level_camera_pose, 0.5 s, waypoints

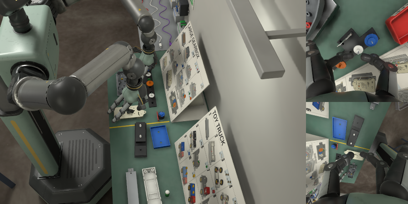R -75 1012 731, -3 100 -1, -89 -3 -46, 14, tips 0 -16 145, 23 102 130, 0 15 146, -23 102 129. L -30 1206 1111, -3 100 -4, 62 5 78, 15, tips 0 18 129, 23 -99 132, 0 -15 130, -23 -103 129. Base. Camera 1251, 0 80 60, 100 0 0
R481753433497600499411497454014t500500500i500500500m500500500r500500500 L492802528497600496562505578015t500500500i500500500m500500500r500500500 B500500500

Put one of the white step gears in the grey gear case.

Rt500501500 L492806528497600497562505578015i500497497r500501501
